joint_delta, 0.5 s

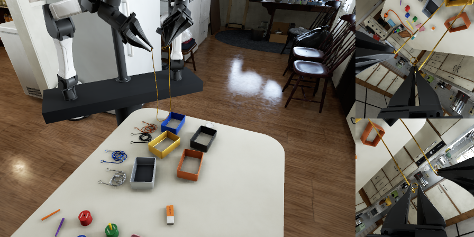R joints 36 13 61 43 86 42, 441 26 401, 68 57 -46, -22 75 62, 12. L joints 21 -1 75 47 80 43, 433 97 403, 73 -46 -50, 4 76 -65, 2. Camera 1220 -210 679, -74 33 -59, 40 92 2

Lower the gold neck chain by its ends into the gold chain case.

R432575455423504573490 L486648369443475439498
